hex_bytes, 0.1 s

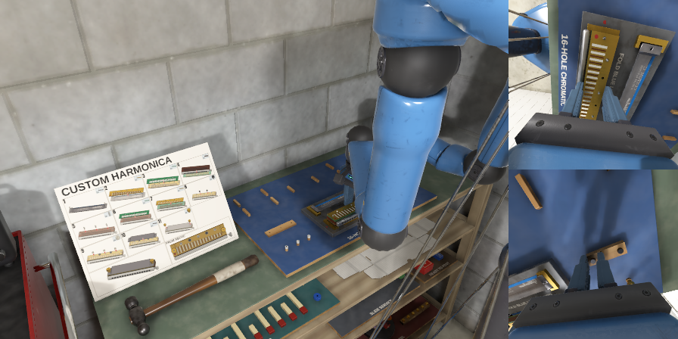R 388 719 1109, 0 100 0, 94 0 33, 18. L 271 694 937, 0 100 0, -52 0 85, 37. Base. Camera 757, -2 51 86, 100 5 0

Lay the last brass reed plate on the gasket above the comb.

800800800800800800DD6800800800800800800732800800800
